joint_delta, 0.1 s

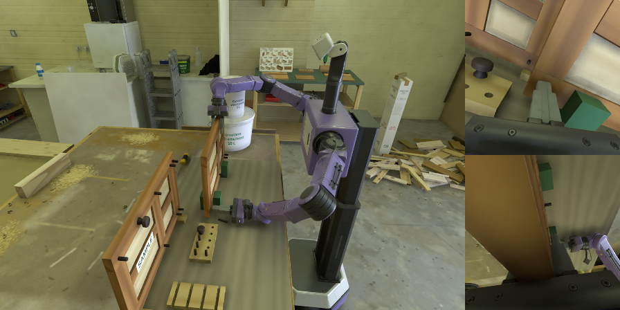R joints 112 19 83 72 95 94 114, 554 13 284, 0 38 -92, -100 0 0, 28. L joints 91 74 39 121 -76 79 128, 520 328 70, 100 0 0, 0 -97 25, 0. Torso joints 787. Base. Camera 358 1207 866, 9 -86 -51, -99 -10 0

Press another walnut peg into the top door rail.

R486502500501501487500490 L502499501500505497499500 B500500500
